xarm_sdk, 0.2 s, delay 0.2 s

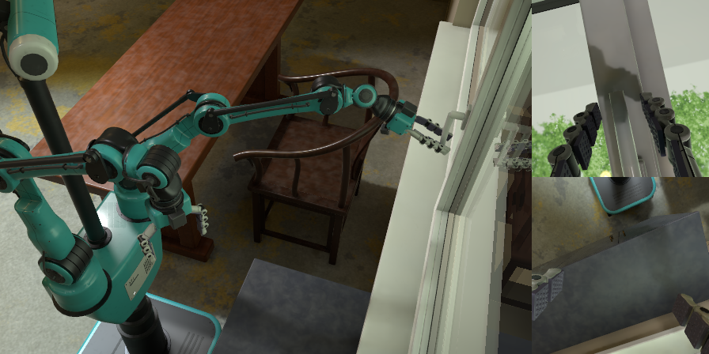R 396 -161 1389, 0 0 -100, 57 82 0, 116. L 923 406 1371, 93 0 -38, 0 100 0, 48. Camera 824 -729 2343, -24 64 -73, 94 34 -1
right.set_servo_cartesian([395.8, -161.4, 1388.9, 179.9, -0.2, 145.0])
right.set_gripper_position(850)
left.set_servo_cartesian([923.3, 405.8, 1371.1, -179.7, 67.7, -179.6])
left.set_gripper_position(351)

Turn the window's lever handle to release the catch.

right.set_servo_cartesian([395.4, -161.5, 1388.9, 179.9, -0.3, 145.0])
left.set_servo_cartesian([928.1, 405.2, 1369.0, -179.8, 68.2, -179.7])
left.set_gripper_position(58)
